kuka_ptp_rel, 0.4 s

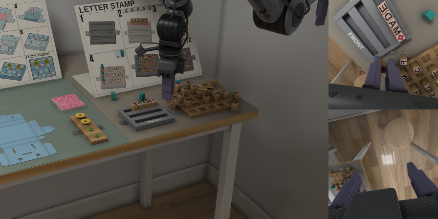R joints 44 -14 -15 63 1 -109 19, 617 -31 317, 0 0 -100, 0 -100 0, 94. L joints 36 50 -87 114 -61 -46 95, 240 213 78, 0 0 -100, 71 70 0, 15. Torso joints 771. Base. Camera -544 -1035 794, 47 75 -46, 86 -51 5

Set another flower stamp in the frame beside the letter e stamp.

R: PTP_REL {A1 0.00, A2 0.02, A3 0.01, A4 -0.08, A5 -0.01, A6 0.09, A7 -0.01}
L: PTP_REL {A1 -11.75, A2 11.47, A3 -0.32, A4 7.80, A5 16.49, A6 -5.56, A7 18.52}
L: GRIP(7.8)
